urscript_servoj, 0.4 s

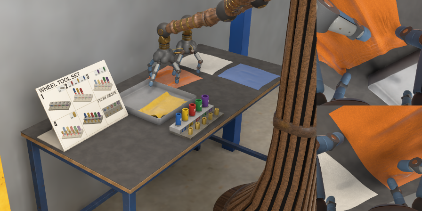R joints 37 53 -96 68 56 -72 31, 723 -216 36, 0 0 -100, 99 13 0, 140, tips 0 -80 178, 146 0 157, 0 80 179, -146 0 157. L joints -51 58 95 52 -66 -67 1, 734 -17 39, 0 0 -100, -99 -15 0, 144, tips 0 82 179, 141 0 162, 0 -82 179, -146 0 158. Torso joints 601. Base. Camera -778 1902 1166, 56 -69 -47, -78 -63 0
servoj([0.6458, 0.9312, -1.6700, 1.1789, 0.9857, -1.2589, 0.5324]) # right
rq_move(72) # right
set_thumb([0.000, -0.080, 0.178]) # right
set_index([0.146, 0.000, 0.157]) # right
set_middle([0.000, 0.080, 0.179]) # right
set_ring([-0.146, 0.000, 0.157]) # right
servoj([-0.8835, 1.0143, 1.6551, 0.9019, -1.1588, -1.1726, 0.0242]) # left
rq_move(67) # left
set_thumb([0.000, 0.082, 0.179]) # left
set_index([0.141, 0.000, 0.162]) # left
set_middle([0.000, -0.082, 0.179]) # left
set_ring([-0.146, 0.000, 0.158]) # left
set_torso([0.601])
set_base([0.000, 0.000, 0.0000])

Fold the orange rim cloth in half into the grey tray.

servoj([0.6444, 0.9318, -1.6671, 1.1770, 0.9872, -1.2603, 0.5344]) # right
rq_move(103) # right
set_thumb([0.000, -0.068, 0.178]) # right
set_middle([0.000, 0.068, 0.179]) # right
servoj([-0.8769, 1.0156, 1.6501, 0.8918, -1.1624, -1.1738, 0.0262]) # left
rq_move(101) # left
set_thumb([0.000, 0.070, 0.179]) # left
set_index([0.146, 0.000, 0.157]) # left
set_middle([0.000, -0.067, 0.179]) # left
set_base([0.000, 0.000, -0.0001])
